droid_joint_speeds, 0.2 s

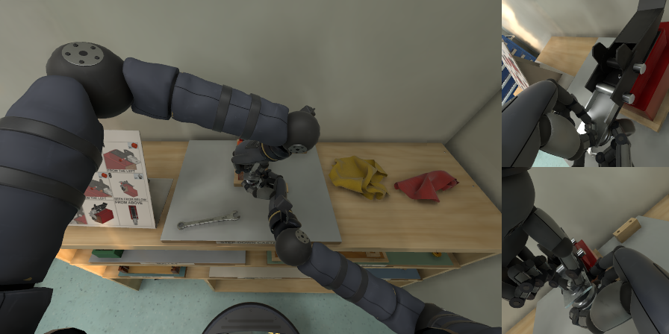R joints 10 26 -56 126 -39 -59 142, 475 -5 144, 61 75 -25, 77 -63 -1, 23, tips 14 20 124, 14 72 125, 6 45 63, -10 43 56, -22 42 51. L joints 103 1 -109 96 83 -103 150, 476 -5 175, 0 0 -100, -54 -84 0, 2, tips 16 -35 123, 16 -59 124, 6 -43 69, -10 -40 60, -21 -40 54. Torso joints 740. Base. Head 0 50. Camera 128 -1 607, 64 0 -77, 0 -100 0

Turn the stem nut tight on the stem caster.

[0.00, 0.00, 0.00, -0.01, 0.00, 0.00, 0.00, 0.91, 0.000, 0.000, 0.000, 0.000, 0.000, 0.000, 0.000, 0.000, 0.000, 0.000, 0.000, 0.000, 0.000, 0.000, 0.000, 0.20, 0.51, -0.16, 0.90, -0.93, 0.92, -1.42, 1.00, 0.000, -0.007, 0.000, 0.000, 0.000, 0.000, 0.000, -0.001, -0.009, 0.000, 0.000, -0.010, -0.001, 0.000, -0.006, 0.001, 0.000, 0.000, 0.00, 0.00, 0.00]
